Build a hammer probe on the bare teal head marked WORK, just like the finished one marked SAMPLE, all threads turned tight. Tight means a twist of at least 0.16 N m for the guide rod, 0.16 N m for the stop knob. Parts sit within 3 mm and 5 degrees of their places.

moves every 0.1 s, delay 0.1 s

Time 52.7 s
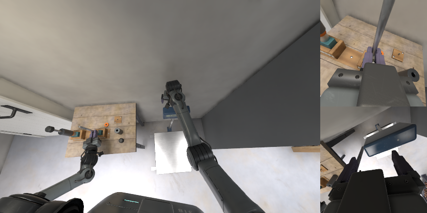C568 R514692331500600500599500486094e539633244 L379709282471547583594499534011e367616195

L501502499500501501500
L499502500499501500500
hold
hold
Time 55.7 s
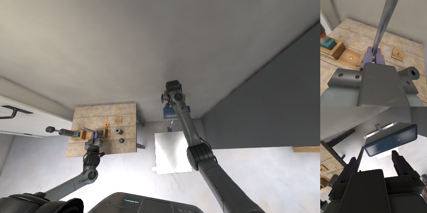C568 R514692331500600500599500486094e540633244 L380709281469543585594503533011e370619194

L505504495
hold
L504504497
L502504497
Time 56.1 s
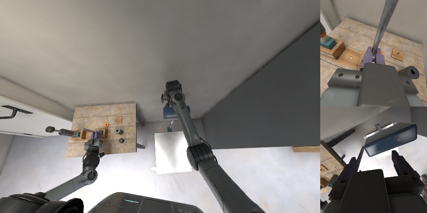C568 R514692331500600500599500486094e540633244 L380709281470543585595502533011e369619193

L502504498
hold
hold
L501501500500500500517
hold
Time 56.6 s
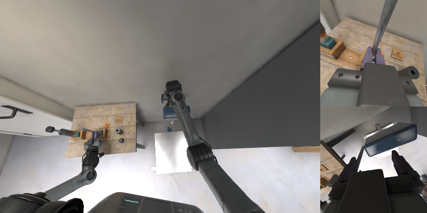C568 R514692331500600500599500486094e539633244 L380709281471544585595501532011e369618194

hold
hold
hold
hold
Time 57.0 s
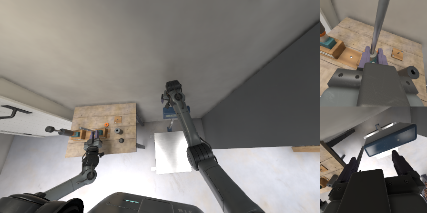C568 R514692331500600500599500486094e539633244 L380709281470544585595501532028e369618194

L500498499500500500516
L501490499499500499500
L501480499498501499500
L499474500493502500500
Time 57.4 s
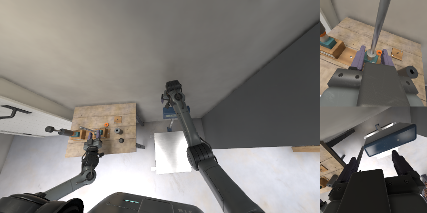C568 R514692331500600500599500486094e539633244 L380707281471545585595501532044e367616194

L499473500486502502500
L499479501478504502500
L500487500473506501500
L500490499474505501500
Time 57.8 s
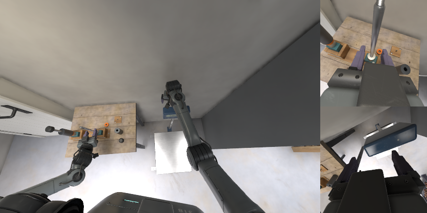C568 R514692331500600500599500486094e539633244 L380697280473561575596508528044e355599202

L500492499478502500500
L501493498482499499500
L499492498485497499500
L498492499487495498500
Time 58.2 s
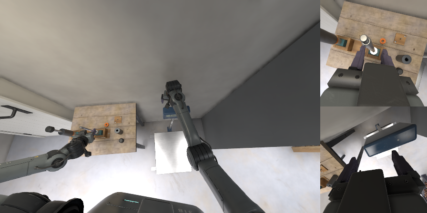C568 R514692331500600500599500486094e539633244 L381692280476582552597516519044e348574226

L498492500488493497500
L498491501488488493500
L498489501486483489500
L496485502484476484500
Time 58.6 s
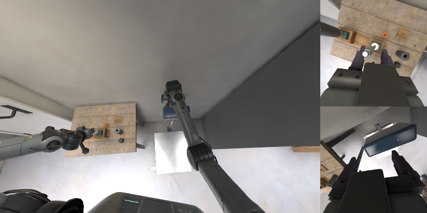C568 R514692331500600500599500486094e539633244 L381689280477591534595514527044e350564236

L497483503483471481484
L498485504484472483500
L499489503487477486500
L499494501493487492500
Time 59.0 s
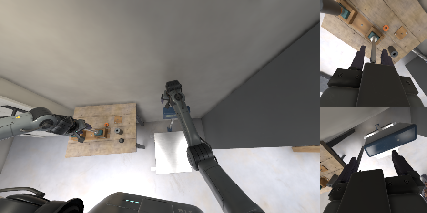C568 R514692331500600500599500486094e539633244 L380682281494600506581502559040e351558238

L500498501497495497500
L500500500499499499500
hold
hold
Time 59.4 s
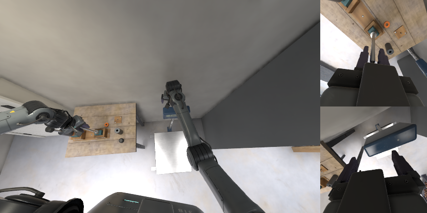C568 R514692331500600500599500486094e539633244 L380680281501600499573500568028e350558238

hold
hold
L500499500501501501472
L499497500
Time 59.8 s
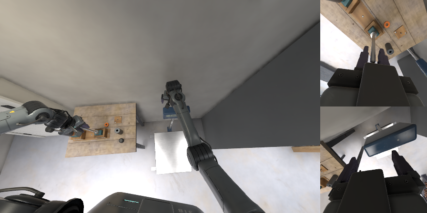C568 R514692331500600500599500486094e539633244 L379680281501600499574500568028e350558238

L499497501501500501500
L499499501500503501500
L500500500500524500500
L500500500500547500500e505488511
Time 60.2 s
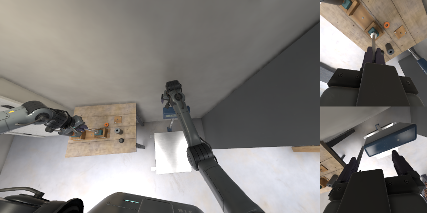C568 R514692331500600500599500486094e539633244 L379679282500600500579500562011e351557238

L500500500500557500500
L500500500500558500500e508485515
L500500500500558500500
L500500500500559500500e511485518
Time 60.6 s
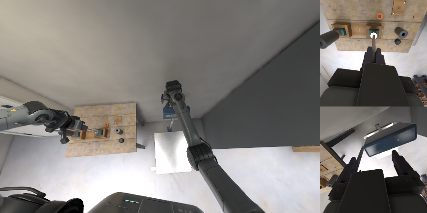C568 R514692331500600500599500486094e539633244 L379680281500600500598500481011e353551243

L501500500500559500500
L501500500500558501500e513486519
L500500500500558500500
L500500500500559500500e516487521
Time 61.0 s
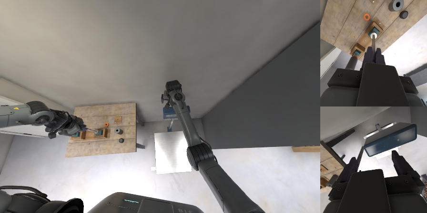C568 R514692331500600500599500486094e539633244 L379679282500600500547500412011e358544251

L500500500500559501500
L500500500500559501500e517489520
L500500500500559501500
L500500500500559501500e519491520
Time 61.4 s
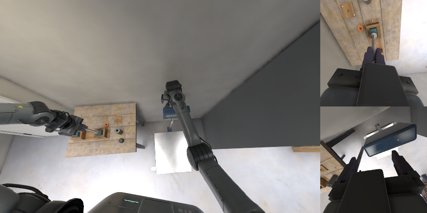C568 R514692331500600500599500486094e539633244 L379680281500600500460500409011e365539260

L500500500500558500500e521492521
L500500501500558500500e514495514
L500500501501559500500e507498507
L500500500501558500500e501500501
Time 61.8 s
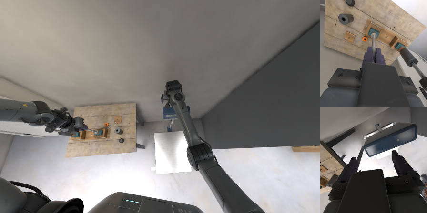C568 R514692331500600500599500486094e539633244 L379680281500600499403500474011e372536267

L500500500501558500500e497501497
L500500501500559500500e498501498
L500500501500559500500e499501499
L500500500501559500500e498501498
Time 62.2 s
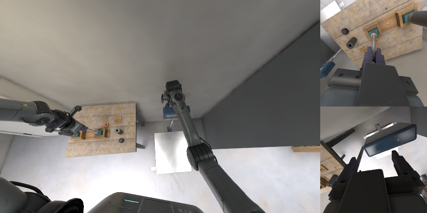C568 R514692331500600500599500486094e539633244 L379680282500600499420500560011e373536268

L500500500501558499500e498501498
L500500501500558499500e501500501
L501500501500559500500e504499504
L501500500500555500510e503499503
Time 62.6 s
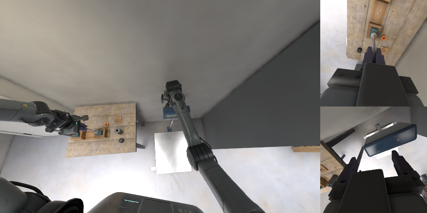C568 R514692331500600500599500486094e539633244 L379680282500600500496500600011e373536268

L500500500500534500500
L500500500500513499500
L500500500500502499500
L500500500500495500500
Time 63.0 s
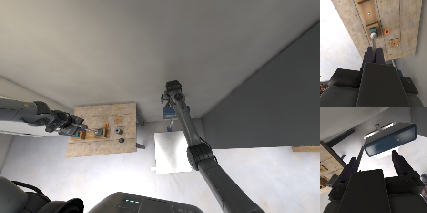C568 R514692331500600500599500486094e539633244 L379680281500600500538500592014e374536269

L500500500500474500500
L500500500500452500500
L499500500500443500500
L500500500500442500500e483509482
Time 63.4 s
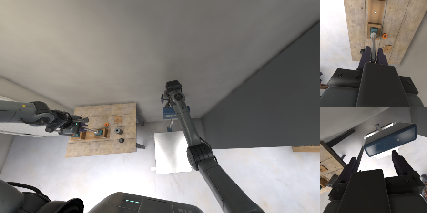C568 R514692331500600500599500486094e539633244 L379680281500600500489500599021e370537265

L500500500500441500500
L500500500500441500500
L500500500500442500500
L500501500500442501500e487512484
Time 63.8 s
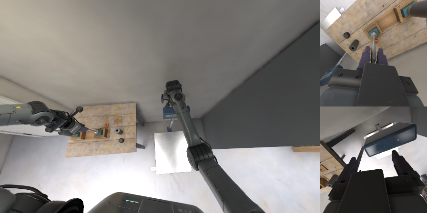C568 R514692331500600500599500486094e539633244 L379680281500600500416500554021e362541256

L500501500500441501500
L500500500500441500500
L500500500500442500500e489514483
L500500500500442500500
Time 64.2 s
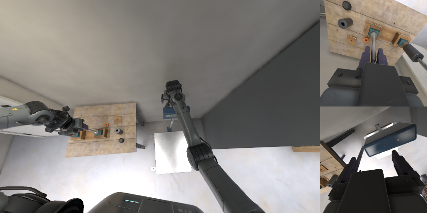C568 R514692331500600500599500486094e539633244 L379680281500600500406500467021e356547248

L501500500500442500500
L500500500500441500500e492514485
L500500500500441500500
L500500500500441500500
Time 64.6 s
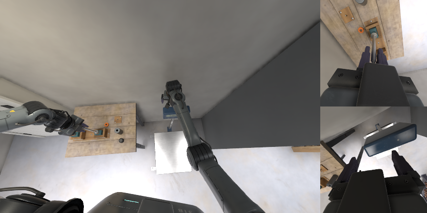C568 R514692331500600500599500486094e539633244 L379680282500600500467500406021e352554241

L500500500500441500500
L500500500500442500500e498507495
L500500500500442500500
L500500500500442500500
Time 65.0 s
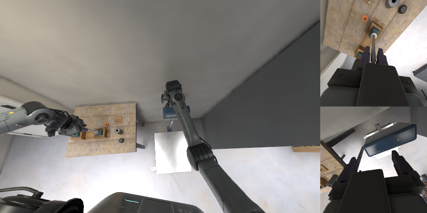C568 R514692331500600500599500486094e539633244 L379680282500600500553500415021e350558237

L500500500500442500500
L500500500500441500500
L499500500500441500500
L500500500500446500500
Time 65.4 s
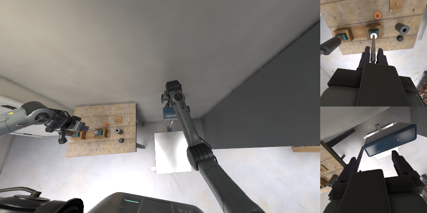C568 R514692331500600500599500486094e539633244 L379680282500600500599500489021e349561235

L500500500500466500500
hold
hold
hold
